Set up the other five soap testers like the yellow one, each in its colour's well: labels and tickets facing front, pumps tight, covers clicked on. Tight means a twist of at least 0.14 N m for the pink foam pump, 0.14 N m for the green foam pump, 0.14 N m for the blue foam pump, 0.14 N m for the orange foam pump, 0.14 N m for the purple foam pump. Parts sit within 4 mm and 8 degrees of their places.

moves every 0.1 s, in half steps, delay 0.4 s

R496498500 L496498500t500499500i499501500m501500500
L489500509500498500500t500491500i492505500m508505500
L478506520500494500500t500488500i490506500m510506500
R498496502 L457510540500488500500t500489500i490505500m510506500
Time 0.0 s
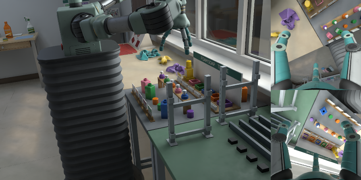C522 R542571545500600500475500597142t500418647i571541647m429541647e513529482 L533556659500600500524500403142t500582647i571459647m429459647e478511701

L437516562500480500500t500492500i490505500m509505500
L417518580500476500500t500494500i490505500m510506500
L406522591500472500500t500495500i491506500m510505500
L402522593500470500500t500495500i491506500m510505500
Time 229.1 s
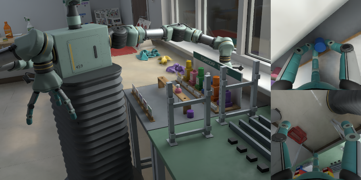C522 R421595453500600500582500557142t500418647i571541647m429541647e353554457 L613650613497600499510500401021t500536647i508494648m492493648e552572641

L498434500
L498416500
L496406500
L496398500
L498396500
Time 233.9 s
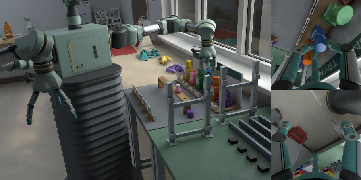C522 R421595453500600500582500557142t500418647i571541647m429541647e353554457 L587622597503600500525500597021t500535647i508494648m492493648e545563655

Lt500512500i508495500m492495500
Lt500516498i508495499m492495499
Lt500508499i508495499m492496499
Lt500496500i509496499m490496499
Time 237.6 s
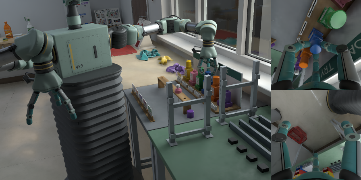C522 R421595453500600500582500557142t500418647i571541647m429541647e353554457 L588623600500600500525499597032t500523647i522487646m480489647e545562656

L498498500i475514484
L498506500m527516482
L496514500
L496522500t500480490i476515485
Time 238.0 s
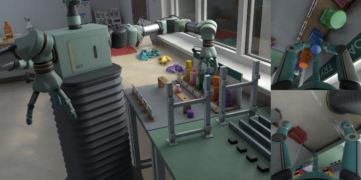C522 R421595453500600500582500557142t500418647i571541647m429541647e353554457 L588623600500600500525499597028t500522647i520488646m482490647e545562656

L496526502t500477488i473516483m530517479
L498526502t500474486i471518480m533518476
L498522502t500471483i467519476m536520472
L498510502
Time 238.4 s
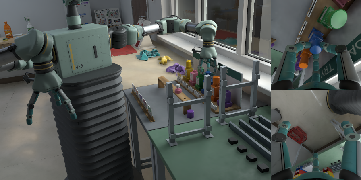C522 R421595453500600500582500557142t500418647i571541647m429541647e353554457 L588624600501600500525500597026t500521646i519488645m482490646e545563656

L496498502
L496490502
L496482502
L496482502
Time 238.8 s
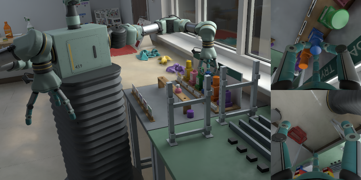C522 R420595453500600500582500557142t500418647i571541647m429541647e353554457 L588624600502600500525500597026t500521646i518489645m482491646e545563656

Lt500477488i473517482m530517480
L496490500t500480490i476515486m527514484
L498492500
Lt500477488i473516482m530516480
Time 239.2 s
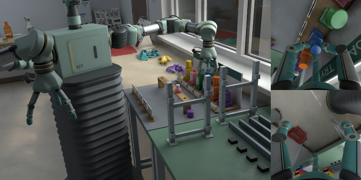C522 R421595453500600500582500557142t500418647i571541647m429541647e353554457 L588624600500600501525499597026t500520646i518488645m482491646e545563656

Lt500474485i469518478m533518476
Lt500471483i467520474m536520472
hold
L496500500i467520475
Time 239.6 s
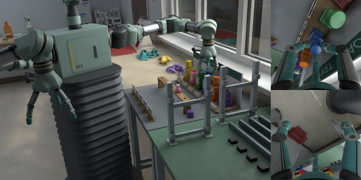C522 R421595453500600500582500557142t500418647i571541647m429541647e353554457 L588622600500600500525500597026t500521646i519488646m482490646e545562656

L496506500
L496508500
L498506500
hold
hold
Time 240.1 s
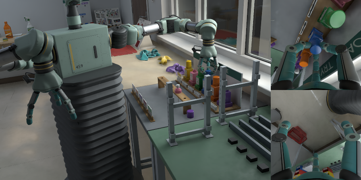C522 R421595453500600500582500557142t500418647i571541647m429541647e353554457 L588623600500600500525500597026t500521646i519489645m482490646e545562656

L496496502
hold
hold
hold
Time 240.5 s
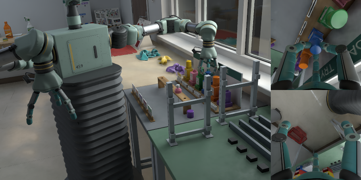C522 R421595453500600500582500557142t500418647i571541647m429541647e353554457 L588624600500600500525500597026t500521646i519489645m482490646e545562656

hold
Lt500485493i481511490m520511489
L498490500t500501500i499500500m501500500
L498474500t500501500i501499500m499499500
L496458498t500502500i502499500m498499500
L489448487500504500500t500503499i502499499m498499499
L477450472500508500500t500506500i505498500m494496500
L463466447500516500500i504498500
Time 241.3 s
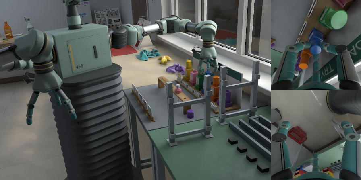C522 R421595453500600500582500557142t500418647i571541647m429541647e353554457 L588624600500600500525500597028t500522646i519488646m481490646e545562656

L451482426500522500500i503499501m496497500
L440500409500528500500
L435512401500530500500i501500501
L431524398500532502500t500501500
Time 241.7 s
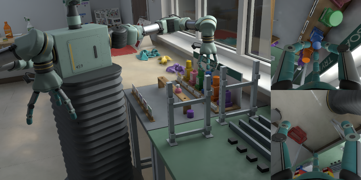C522 R421595453500600500582500557142t500418647i571541647m429541647e353554457 L587616598500600500527500596035t500526646i522487645m478488646e545562655

L431532398500532500500
L433538397500532500500e531526421
L433540399500532500500e529526413
L433542399500532500500e526528405
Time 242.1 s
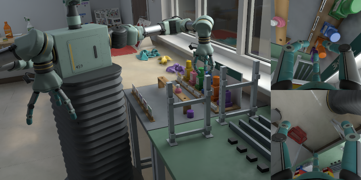C522 R421595453500600500582500557142t500418647i571541647m429541647e353554457 L578616584501600500541499591043t500529646i525485646m474485646e549564648

L433544399498532500500
L435548403498530500500
L440548409498528500500
L452546428500522500500
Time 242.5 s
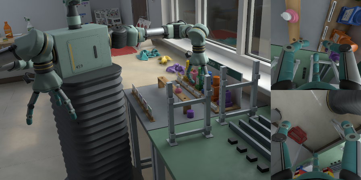C522 R421595453500600500582500557142t500418647i571541647m429541647e353554457 L567622566501600501557499582043t500530646i526485647m474485646e555569635

L466546451500516500500
L480542476
L491536491
L496524498
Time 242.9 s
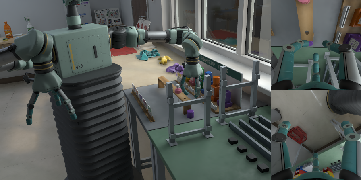C522 R421595453500600500582500557142t500418647i571541647m429541647e353554457 L556630548501600500572500570043t500530646i526485647m474485646e558575619

L500512502
L498506502
hold
hold
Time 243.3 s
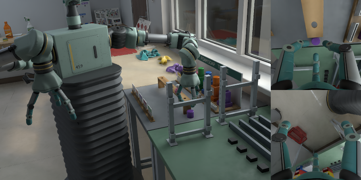C522 R421595453500600500582500557142t500418647i571541647m429541647e353554457 L552639541500600501576499565043t500530646i526485647m474485646e558579612

hold
hold
hold
L500498502
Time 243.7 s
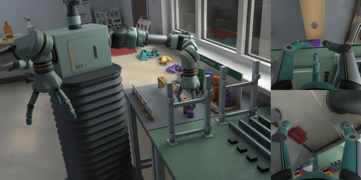C522 R421595453500600500582500557142t500418647i571541647m429541647e353554457 L552641541500600500576499565043t500530646i526485647m474485646e558581612

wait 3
L500512504500492500500
L500526504500484502500
L500540504500482502500
L500542502500486500500
L500536500
L498526500
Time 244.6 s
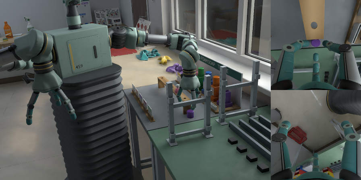C522 R421595453500600500582500557142t500418647i571541647m429541647e353554457 L552641542500600500576500565043t500530646i526485647m474485646e558581612

hold
hold
L498500502
hold
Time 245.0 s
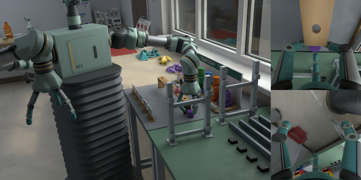C522 R421595453500600500582500557142t500418647i571541647m429541647e353554457 L552648542500600500570500572043t500530646i526485647m474485646e557585612

hold
Lt500497500i496502500m503502500
Lt500496500i495503500m504502500
hold
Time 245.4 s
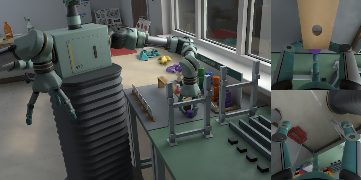C522 R421595453500600500582500557142t500418647i571541647m429541647e353554457 L552650542500600500570500572043t500530646i526485647m474485646e557586612

Lt500496500i495503500m504502500
Lt500496500i495503500m504502500
Lt500496501i495503500
Lt500499500i499500499m500499500
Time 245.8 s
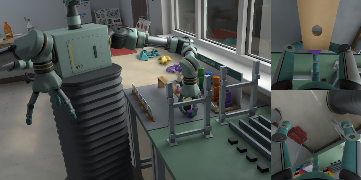C522 R421595453500600500582500557142t500418647i571541647m429541647e353554457 L552651542500600500570500572038t500527646i523487647m476486646e557586612

Lt500490495i486508492m514508493
Lt500479489i473516482m527516483
Lt500472483i465521472m536521473
L498492500i466520473m534520474
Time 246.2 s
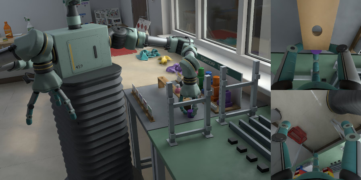C522 R421595453500600500582500557142t500418647i571541647m429541647e353554457 L552651542500600500570500572030t500523647i519489647m479488647e557586612

L498470500
L500440502498498500500t500473485m534519475
L515410507498494500500
L531394515500488500500
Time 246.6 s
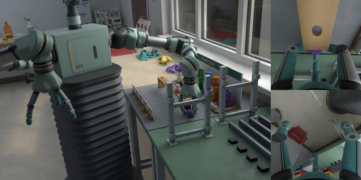C522 R421595453500600500582500557142t500418647i571541647m429541647e353554457 L552651542500600500570500572026t500522645i517490646m481489645e557586612

L562394525500480500500
L585404533500474502500
L606418539500468500500
L612426542500464500500
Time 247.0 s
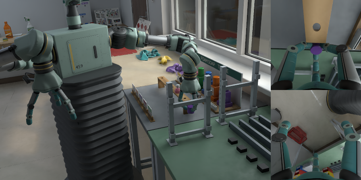C522 R421595453500600500582500557142t500418647i571541647m429541647e353554457 L553643542500600500569500573025t500521645i517490646m481489645e558582613

L616432544502462500500
L616434544502462500500
L612444542500464500500
L604456539500468498500
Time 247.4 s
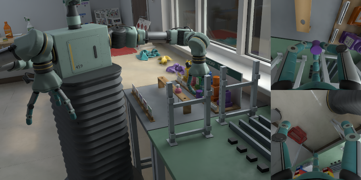C522 R421595453500600500582500557142t500418647i571541647m429541647e353554457 L568624548500600500556501583025t500521645i517490646m481489645e559572618

L581480531500474498500
L556500523502482498500
L529510513
hold
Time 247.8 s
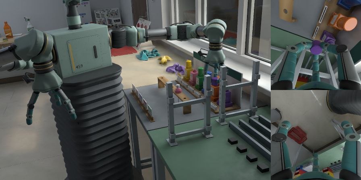C522 R421595453500600500582500557142t500418647i571541647m429541647e353554457 L588614555499600500536501593025t500521645i517490646m481489645e559566618

L500504502500498498500
hold
hold
hold
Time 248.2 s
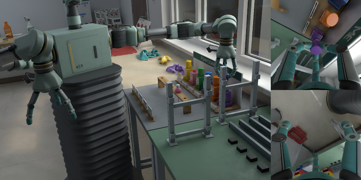C522 R421595453500600500582500557142t500418647i571541647m429541647e353554457 L598614559499600500526500597025t500521645i517490646m481489645e559566617

hold
hold
hold
hold
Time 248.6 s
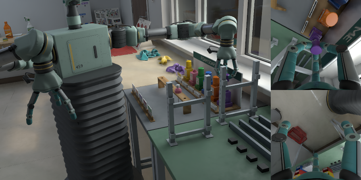C522 R421595453500600500582500557142t500418647i571541647m429541647e353554457 L598615559500600500525500597025t500521645i517490646m481489645e559566617

L496496500
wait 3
L496506498500502500500
L494516497
L494528497
L496532498
L496532500
L496530502
L496528502
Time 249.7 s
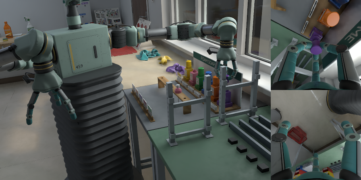C522 R421595453500600500582500557142t500418647i571541647m429541647e353554457 L598616559500600500526500597025t500521645i517490646m481489645e559567617

L498526502
L498524500
L498526502
L498526502t500474485i467520475m534519474
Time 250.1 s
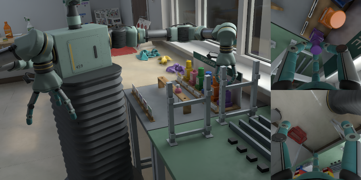C522 R421595453500600500582500557142t500418647i571541647m429541647e353554457 L598622558499600500526500597025t500521645i517490646m481489645e559570617

L498522502i466520474m534519475
L498512502
L498500502
L498490502
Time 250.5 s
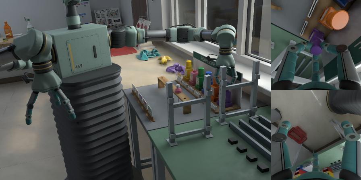C522 R420595453500600500582500557142t500418647i571541647m429541647e353554457 L598624559500600499526500597025t500521645i517490645m481489645e559571617

L498482502
L498482502
L496484502
hold
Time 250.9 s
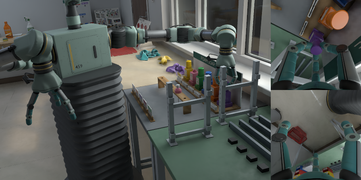C522 R421595453500600500582500557142t500418647i571541647m429541647e353554457 L598624558500600500526500597025t500521645i517490645m481489645e559571617

hold
hold
hold
L498500500
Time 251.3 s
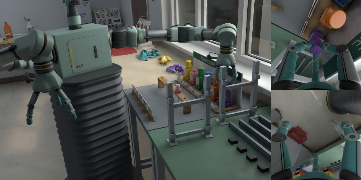C522 R421595453500600500582500557142t500418647i571541647m429541647e353554457 L598622559499600500526500597025t500521645i517490646m481489645e559570617

L498506500
L496508500
L496506500
hold
hold
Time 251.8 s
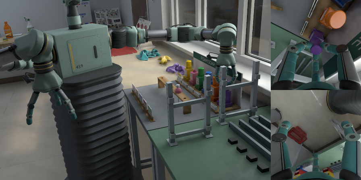C522 R421595453500600500582500557142t500418647i571541647m429541647e353554457 L598623559500600500526500597025t500521645i517490646m481489645e559570617

L498496502t500479489i472516481m526516483
L498490502t500493497i490506495m510506496
L498474500t500501500i501500500m500499500
L494456503t500502500i502499500m499499500
L482446506t500502500i502499500m498498500
L465448513t500503500i502498500m497498500
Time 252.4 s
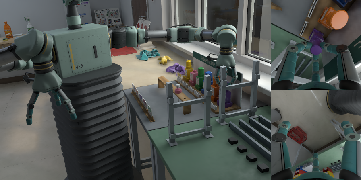C522 R421595453500600500582500557142t500418647i571541647m429541647e353554457 L598624559500600500526500597026t500521645i517490646m481489645e559571617

L438462524500502500500t500505500i506496500m496498500
L414478532t500504501m496498500
L397492537500502500500t500503501i505497500
L389502540t500502501
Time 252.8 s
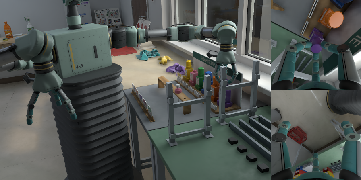C522 R421595453500600500582500557142t500418647i571541647m429541647e353554457 L597617559500600500526500597032t500525645i520489646m479487646e559568619

L383512542
L381516543
L381520543
L383520542500502502500
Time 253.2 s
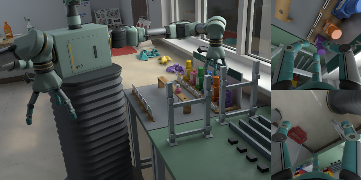C522 R421595453500600500582500557142t500418647i571541647m429541647e353554457 L585614563500600500527500596042t500529646i525485646m475485646e557567627

L387520542
L397520539
L416518531
L440516521
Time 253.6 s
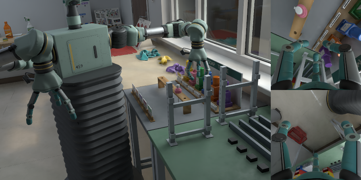C522 R421595453500600500582500557142t500418647i571541647m429541647e353554457 L565617570501600500527500596044t500530646i526485646m474485646e553567639

L467510511
L486506505
L496504502
hold
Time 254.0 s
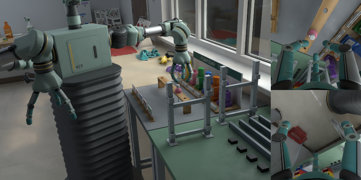C522 R421595453500600500582500557142t500418647i571541647m429541647e353554457 L547621576501600500528500596044t500530646i526485646m474485646e550566647

hold
hold
L498516500
L500534500
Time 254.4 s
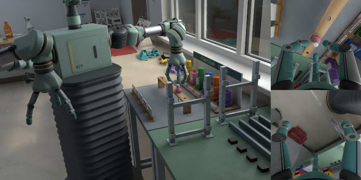C522 R421595453500600500582500557142t500418647i571541647m429541647e353554457 L543622578500600500528500596044t500530646i526485646m474485646e550566648

L500550500
L500554500
L498546502498500500500
L496534502
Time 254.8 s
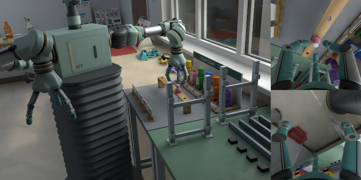C522 R421595453500600500582500557142t500418647i571541647m429541647e353554457 L543624578500600500528500596044t500530646i526485646m474485646e550566648

L498518502
hold
hold
hold
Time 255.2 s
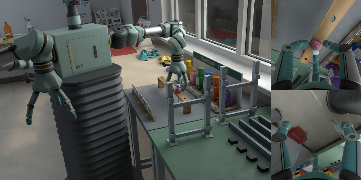C522 R421595453500600500582500557142t500418647i571541647m429541647e353554457 L543633577500600500528500596044t500530646i526485646m474485646e550567647

Lt500496500i497502500m502501500
Lt500495500m503502500
Lt500495500i497502500
Lt500495500i497502500m503502500
Lt500495500i497502500m503502500
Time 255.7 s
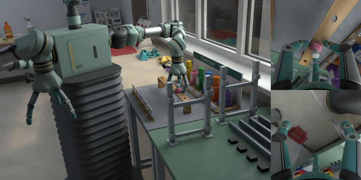C522 R421595453500600500582500557142t500418647i571541647m429541647e353554457 L543635577500600500528501596044t500530647i526485646m474485646e550568647

Lt500495500i497502500
Lt500501500i501500500m503502500
Lt500495498i494503498m505503498
Lt500487494i484509493m515508493
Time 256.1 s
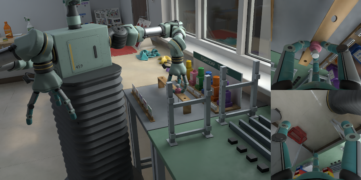C522 R421595453500600500582500557142t500418647i571541647m429541647e353554457 L543635578500600500528501596034t500523647i523487646m478487646e550568647

Lt500480491i476513487m521512488
L498494500t500485493i482511490m517510491
L498474500i481511490m517509491
L498452500m518509491
L498430500t500485493i481512490m519509491
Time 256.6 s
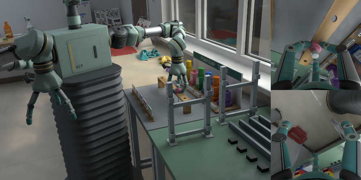C522 R421595453500600500582500557142t500418647i571541647m429541647e353554457 L543635578500600500528501596030t500521646i521488646m480488646e550568648

L496418500m520509490
L496416502i480513489
L498420504t500484492m520510489
L505434516t500482491i477514486m523511487
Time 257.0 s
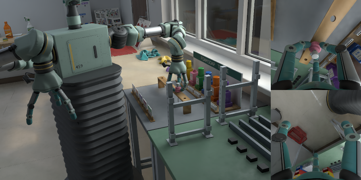C522 R421595453500600500582500557142t500418647i571541647m429541647e353554457 L543632577500600500528501596028t500520646i520488646m480489645e550567648

L517446531t500481490i475515485m525512486
L531460559m524512486
L543468583e456474574
L553478602e441476585
